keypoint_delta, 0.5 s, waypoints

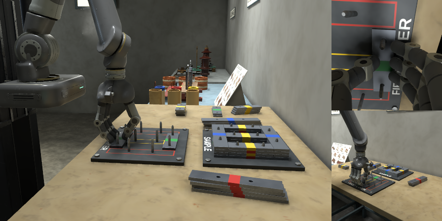R -153 293 894, 0 100 0, -99 0 13, 16, tips 0 -24 176, 30 15 178, 0 15 178, -30 15 178. Base. Camera 334, 0 24 97, 100 1 0

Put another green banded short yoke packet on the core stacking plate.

R500461500504500499494500500t500501500i500507500m500507500r500507500 B500500500
